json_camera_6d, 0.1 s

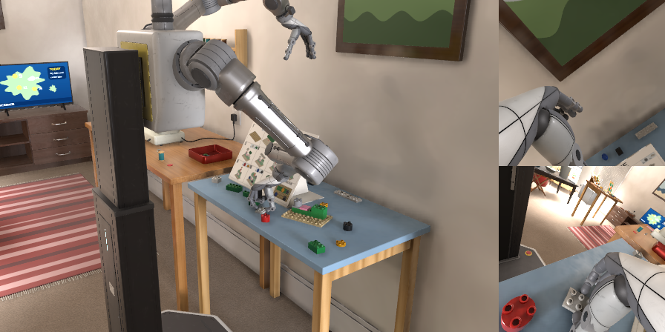R 45 166 1703, -3 97 25, -86 -15 48, 18, tips 16 26 123, 18 72 124, 7 47 80, -11 43 71. L 191 -414 1702, 0 95 31, -83 17 -53, 104, tips 9 10 133, 25 -112 135, 6 -113 135, -11 -113 131. Base. Camera 687, -1 -95 -31
{"right": {"position": [0.045, 0.166, 1.703], "rotation": [-0.506, 0.202, -0.838, -0.862, -0.153, 0.484], "gripper": 0.018, "thumb": [0.016, 0.026, 0.123], "index": [0.018, 0.072, 0.124], "middle": [0.007, 0.047, 0.080], "ring": [-0.011, 0.043, 0.071]}, "left": {"position": [0.191, -0.414, 1.702], "rotation": [0.558, 0.254, -0.790, -0.830, 0.174, -0.531], "gripper": 0.104, "thumb": [0.009, 0.010, 0.133], "index": [0.025, -0.112, 0.135], "middle": [0.006, -0.113, 0.135], "ring": [-0.011, -0.113, 0.131]}, "base": [0.000, 0.000, 0.000]}

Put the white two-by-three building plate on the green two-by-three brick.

{"right": {"position": [0.045, 0.168, 1.704], "rotation": [-0.506, 0.205, -0.838, -0.862, -0.153, 0.484], "gripper": 0.011, "thumb": [0.017, 0.031, 0.123], "index": [0.018, 0.067, 0.124], "middle": [0.007, 0.047, 0.079], "ring": [-0.011, 0.043, 0.071]}, "left": {"position": [0.191, -0.414, 1.702], "rotation": [0.558, 0.254, -0.790, -0.830, 0.175, -0.530], "gripper": 0.104, "thumb": [0.009, 0.010, 0.133], "index": [0.025, -0.112, 0.135], "middle": [0.006, -0.113, 0.135], "ring": [-0.011, -0.113, 0.131]}, "base": [0.000, 0.000, 0.000]}
